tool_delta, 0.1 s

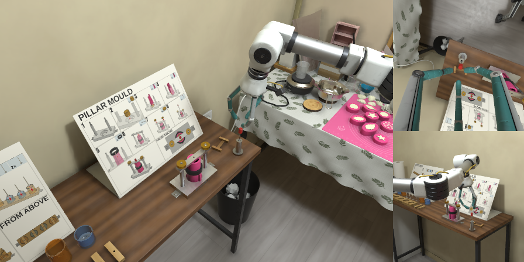R 158 636 800, -10 98 19, -81 4 -59, 33, tips 0 -23 199, 20 11 199, -19 11 200. Base. Camera 798, 0 65 76, 100 0 0

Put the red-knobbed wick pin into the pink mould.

R505502522497520500494t500503500i497498499m503498500 B500500500
